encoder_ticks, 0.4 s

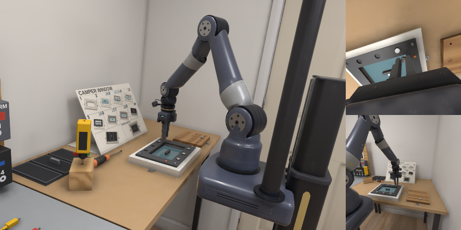R joints 23 39 99 -1 42 -23, 437 -159 77, -1 -1 -100, 2 -100 1, 14. Torso joints 532. Base. Camera -28 899 481, 37 -90 -25, -91 -40 11
2306,2491,3172,2040,2531,1785,14,532,0,0,2048

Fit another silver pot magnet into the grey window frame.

2184,2503,3180,2040,2513,1907,0,532,0,0,2048
